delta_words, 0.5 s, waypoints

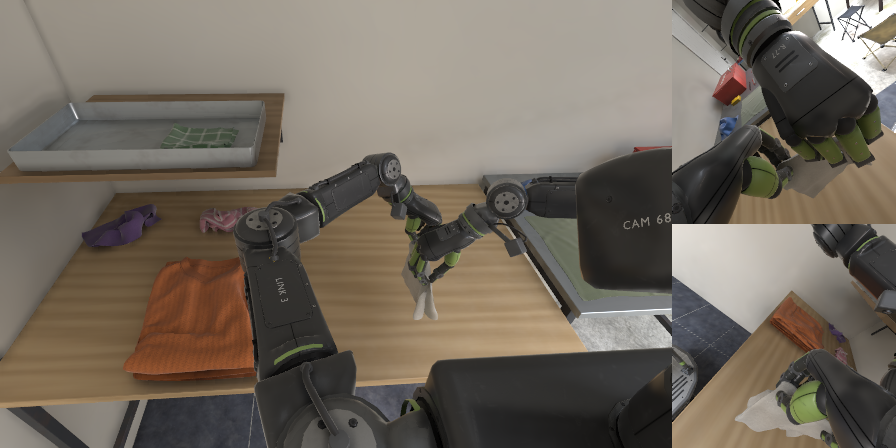R 208 573 503, -1 100 -1, -100 -1 -6, 0, tips 16 46 121, 21 59 125, 4 60 124, -13 56 122, -28 57 110. L 201 573 608, 1 100 0, -100 1 -7, 0, tips 18 -46 122, 23 -60 126, 5 -58 125, -13 -53 122, -28 -55 109. Base. Camera 777, 1 65 76, 100 -1 0

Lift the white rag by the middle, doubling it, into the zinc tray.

R left 59 up 187 away 6 tipaway 9 tipleft 2t503519490i500485494m500494498r500500500l500500500 L left 63 up 190 away 4 tipaway 7 tipleft 3t501478489i498518493m500508497r500499500l500500500 B500500500
